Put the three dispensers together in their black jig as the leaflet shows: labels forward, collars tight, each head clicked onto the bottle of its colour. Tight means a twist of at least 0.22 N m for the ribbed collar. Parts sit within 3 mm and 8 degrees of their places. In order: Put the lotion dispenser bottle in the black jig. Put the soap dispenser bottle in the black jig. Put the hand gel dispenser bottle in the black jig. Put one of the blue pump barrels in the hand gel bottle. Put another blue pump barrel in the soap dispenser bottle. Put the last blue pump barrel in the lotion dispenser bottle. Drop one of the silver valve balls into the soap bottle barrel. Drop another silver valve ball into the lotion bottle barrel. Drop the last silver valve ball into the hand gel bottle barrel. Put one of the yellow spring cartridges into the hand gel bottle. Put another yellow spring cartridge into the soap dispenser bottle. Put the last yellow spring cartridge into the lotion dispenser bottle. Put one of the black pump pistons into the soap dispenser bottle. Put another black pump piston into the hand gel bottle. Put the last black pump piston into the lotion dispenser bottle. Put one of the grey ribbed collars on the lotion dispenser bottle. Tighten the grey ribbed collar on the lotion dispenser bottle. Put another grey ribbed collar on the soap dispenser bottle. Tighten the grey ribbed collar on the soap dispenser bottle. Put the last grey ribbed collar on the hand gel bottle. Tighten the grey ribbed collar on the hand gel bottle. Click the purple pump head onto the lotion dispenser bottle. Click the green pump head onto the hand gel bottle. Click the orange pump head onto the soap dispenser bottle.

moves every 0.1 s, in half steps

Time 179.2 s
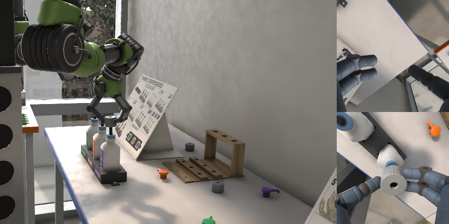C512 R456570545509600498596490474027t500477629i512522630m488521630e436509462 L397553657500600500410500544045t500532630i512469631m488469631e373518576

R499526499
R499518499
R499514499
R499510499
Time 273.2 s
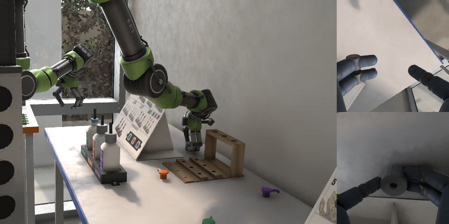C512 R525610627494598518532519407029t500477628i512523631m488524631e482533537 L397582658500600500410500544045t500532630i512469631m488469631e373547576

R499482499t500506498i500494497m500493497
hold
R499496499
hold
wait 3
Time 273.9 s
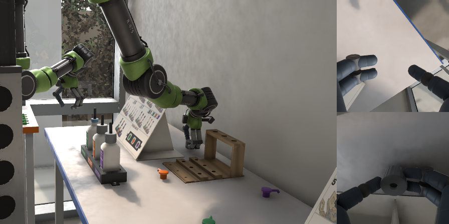C512 R525609627494598518532519407029t500477628i512524631m488524631e481533536 L397582658500600500410500544045t500532630i512469631m488469631e373547576

R500490497e501492501 L500490497e501494501
R500476497e501478501 L500476497e501480501
R499460499e501462501 L499460499e501462501
R499444499e500452500 L499444499e502452504
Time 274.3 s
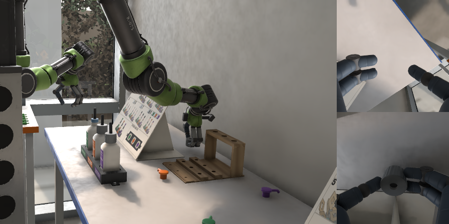C512 R525606627494598518532519407029t500477628i512524631m488524631e481531536 L397580657500600500410500544045t500532630i512469631m488469631e373544576

R497436497e499448499 L499438499e502448504
R497436497e500448500 L499438499e502446504
R500442497e501446501 L499442499e502446504
R500444497e503446503 L499444499e500448503
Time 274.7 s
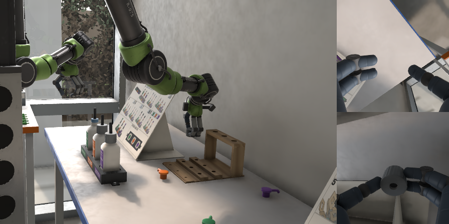C512 R525596627494598518532519407029t500477628i512524631m488524631e481522536 L397570657500600500410500544045t500532630i512469631m488469631e373535576

R501446499t500505499i500493497e503446503 L500446497e501448501
R499446499e501446501 L500448497e501448501
R499448499e503446503 L500448497e501448501
R499448499e503446503 L499448499e501448501
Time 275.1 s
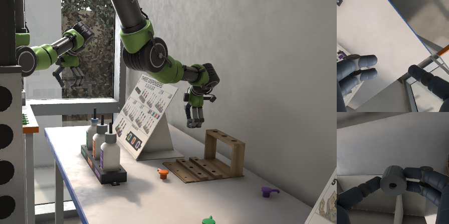C512 R525586627494598518532519407029t500477629i512523631m488523631e481513536 L397559657500600500410500544045t500532630i512469631m488469631e373526576

R499454499e503446503 L499454499e500448500
R499464499e506448505 L499466499e499452499
hold
hold
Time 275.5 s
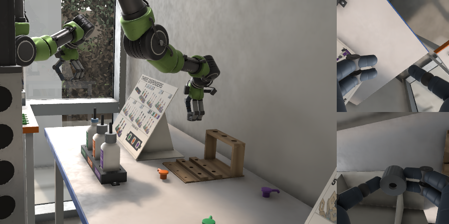C512 R525580627494598518532519407029t500477629i512523631m488523631e481505536 L397553658500600500410500544045t500532630i512469631m488469631e373518576

hold
hold
R499480499496494499500
R497458497490490496500
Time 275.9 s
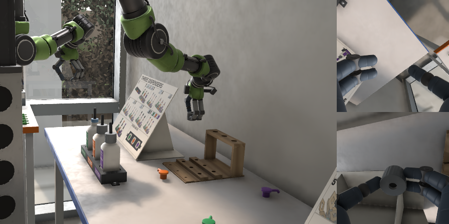C512 R525580627494598518532519407029t500477629i512523631m488523631e481505536 L397553658500600500410500544045t500532630i512469631m488469631e373518576

R494432500486484492500
R490416499483480492500
R486402498484476493500t500506498m500493496
R483392495484476493500t500507497i500492496m500492496
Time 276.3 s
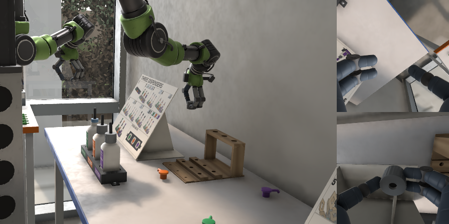C512 R523567627497600508543509410029t500477629i512523631m488523631e481504538 L397553658500600500410500544045t500532630i512469631m488469631e373518576

R474386492488474495500t500509497m500491496
R467384488490472496500i500491496
R458386483493472496500
R450390481494470497500
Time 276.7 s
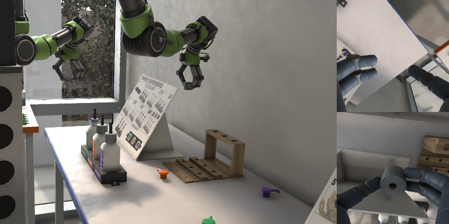C512 R519547626499600502557502418029t500477629i512523631m488523631e480504540 L397553658500600500410500544045t500532630i512469631m488469631e373518576

R440402477496470499500
R430414473496468499500
R418434467497466500500
R408454464497466500500
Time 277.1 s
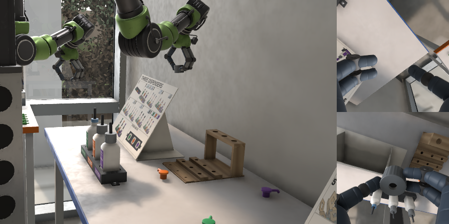C512 R508532622501600501571500430029t500477629i512523631m488523631e476505540 L397553658500600500410500544045t500532630i512469631m488469631e373518576

R400478461499466501500
R394496458499464501500
R388514456499464501500
R385526453499464501500
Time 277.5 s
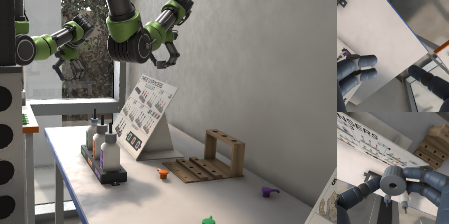C512 R490530615501600500584499446029t500477629i512523631m488523631e469509535 L397553658500600500410500544045t500532630i512469631m488469631e373518576

R384538452499464501500 L500498497
R385546450500464503500
R385554450500466503500
R385560450502466504500
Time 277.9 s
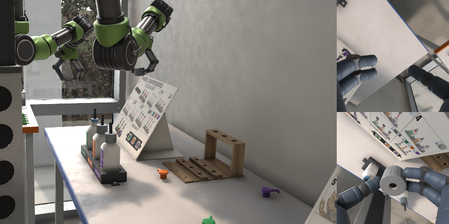C512 R473537608501600500593500462029t500477629i512523631m488523631e460514525 L397553658500600500410500544045t500532630i512469631m488469631e373518576

R389562451500466506500
R394564453502468507500
R399562455502470510500
R405560458503472511500m500490495
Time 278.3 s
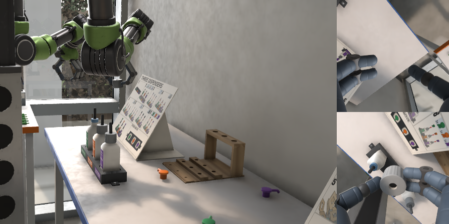C512 R454547601498600500598502481029t500477629i512523631m488523631e454517515 L397553657500600500410500544045t500532630i512469631m488469631e373518576

R415556462502476513500
R424552464503478514500
R438544470502482515500
R452534475503486514500
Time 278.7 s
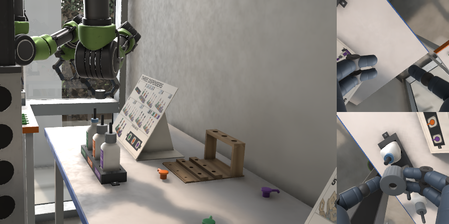C512 R438558594490599501599510497029t500477629i512523631m488523631e452518508 L397553658500600500410500544045t500532630i512469631m488469631e373518576

R470520483502492510500
R484508491502496507500
hold
hold
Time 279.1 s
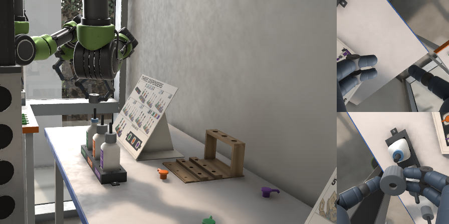C512 R434561592485599501599515501029t500477629i512523631m488523631e451518506 L397553658500600500410500544045t500532630i512469631m488469631e373518576

hold
R500518514498500493500
R500536530497500489500
R500550530497500489500
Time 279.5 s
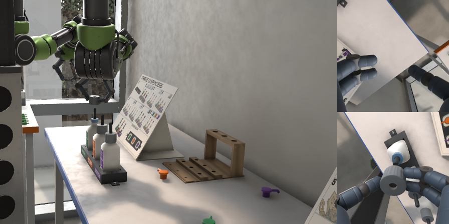C512 R435563594488599501599512500029t500477629i512523631m488523631e451518509 L397553657500600500410500544045t500532630i512469631m488469631e373518576

R499550516
R500544503
R500534497
R500524494
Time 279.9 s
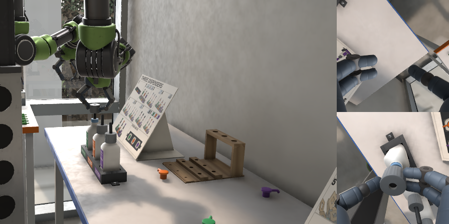C512 R435570597490600499600510500029t500477629i512523631m488523631e451517511 L397553658500600500410500544045t500532630i512469631m488469631e373518576

R500518497
R500514497
R500510500
R500506497
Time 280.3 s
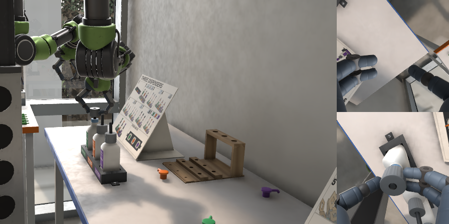C512 R435574597490600500600510500029t500477629i512523631m488523630e451517511 L397553657500600500410500544045t500532630i512469631m488469631e373518576

hold
R500500497
hold
hold
R498504496500500497500t500509497i500490495m500489494
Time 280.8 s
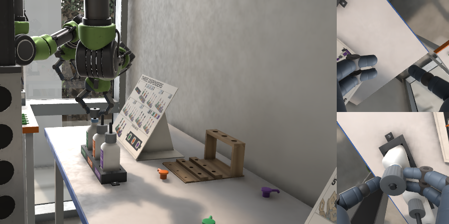C512 R435574597490600500600510500029t500477629i512523631m488523630e451517511 L397553658500600500410500544045t500532630i512469631m488469631e373518576

R500510494
R498514493t500510496
R500516494
R500516497
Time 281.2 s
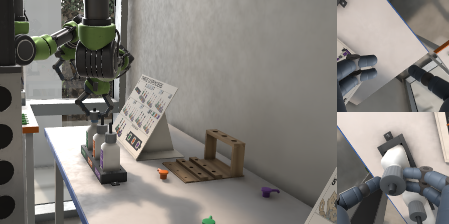C512 R435577596491600500600509500029t500477629i512523631m488523630e451517510 L397553658500600500410500544045t500532630i512469631m488469631e373518576

R500518497
R500518497
R500516497
R500510497
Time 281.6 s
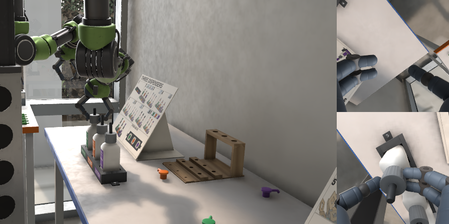C512 R435580596491600500600509500029t500477629i512523631m488523630e451517511 L397553658500600500410500544045t500532630i512469631m488469631e373518576

R500506497500506500500
R499504499499536499500
R499504499499570499500
R499504499500596500500
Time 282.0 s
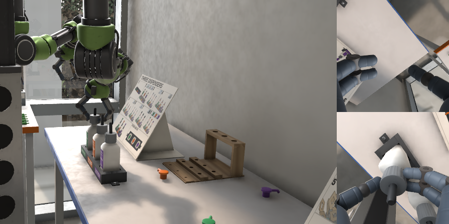C512 R435580597492600501597508476028t500477629i512523630m488523630e451518508 L397553658500600500410500544045t500532630i512469631m488469631e373518576

R500504497500606500500
R500504497503610500500
R500504497503612500500
R500504497503610500500
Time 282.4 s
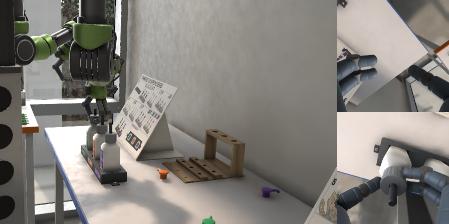C512 R435580597495600505564507423028t500477629i512523630m488523630e450518496 L397553657500600500410500544045t500532630i512469631m488469631e373518576

R500502497503604500500
R499502499503574500500
R499502499503542500500
R499502499
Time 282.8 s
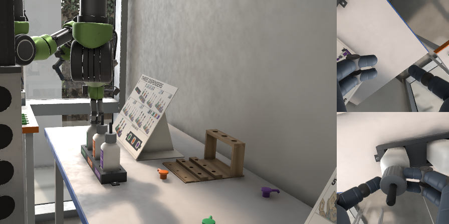C512 R435580597497600507530508405028t500477629i512523630m488523630e451518491 L397553657500600500410500544045t500532630i512469631m488469631e373518576

hold
hold
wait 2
Rt500505499i500494497m500493497
R500500497499494499500t500501500i500499500m500499500
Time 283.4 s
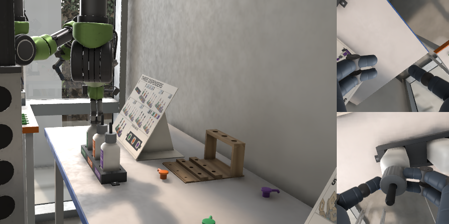C512 R435580597497600508527508404028t500477629i512523630m488523630e451518490 L397553657500600500410500544045t500532630i512469631m488469631e373518576

R500500497486460492500t500499500i500501500m500501500
R498500496473420483500t500497500i500503500m500503500
R499500499462388473500t500496500i500504500m500504500
R497498500462372465500t500492500i500507500m500508500
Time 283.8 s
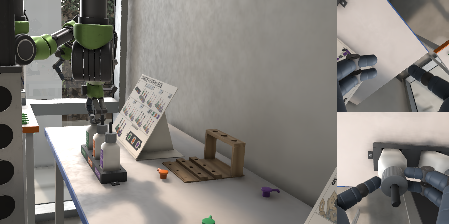C512 R435581596506600495560493420034t500474629i512526631m488526630e450518499 L397553657500600500410500544045t500532630i512469631m488469631e373518576

R497496500467366459500m500506500
R497496497474364454500
R498496496486360462500m500501500
R498496496496358477500
